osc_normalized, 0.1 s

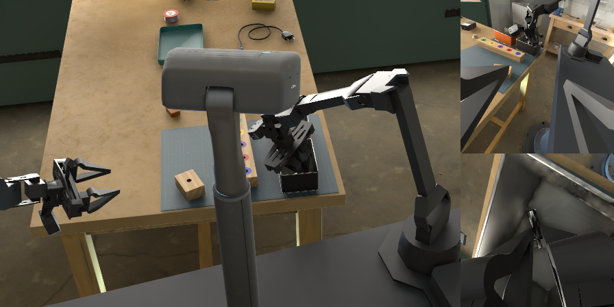R 378 -285 19, -2 -33 -94, -54 80 -27, 9. L 270 174 207, 16 -94 -29, -99 -16 -4, 66. Camera -980 136 1262, 76 -14 -64, -24 -97 -8

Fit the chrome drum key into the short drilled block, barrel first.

[0.001, 0.007, 0.000, -0.005, 0.003, 0.193, 0.88, 0.000, 0.000, 0.000, 0.000, 0.000, 0.000, -1.00]
